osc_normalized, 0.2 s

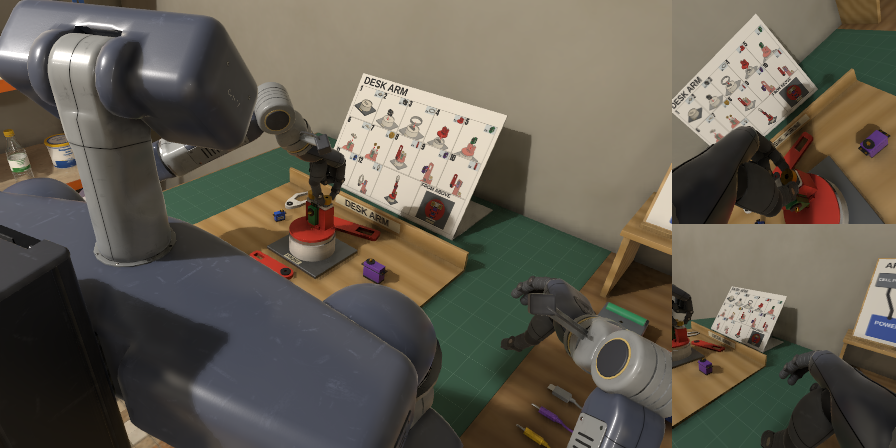R 382 -328 151, 29 53 -80, 94 -3 33, 68, tips 15 5 124, 24 89 125, 6 88 125, -10 40 66, -22 39 59. L 574 79 146, -1 1 -100, -92 39 1, 4, tips 17 -34 124, 15 -63 125, 7 -43 69, -10 -40 61, -21 -40 55. Base. Camera -221 -310 657, 76 35 -55, 43 -90 3

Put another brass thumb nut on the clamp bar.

[0.000, 0.000, 0.000, 0.000, 0.000, 0.000, -0.42, 0.000, 0.000, 0.000, 0.000, 0.000, 0.000, 0.000, 0.000, 0.000, 0.000, 0.000, 0.000, 0.000, 0.000, 0.000, 0.002, -0.002, 0.002, -0.008, 0.006, -0.571, 1.00, -0.003, 0.019, 0.007, -0.001, -0.014, 0.004, 0.000, 0.001, -0.006, 0.000, 0.000, 0.000, -0.004, 0.000, -0.009, 0.000, 0.000, 0.000]
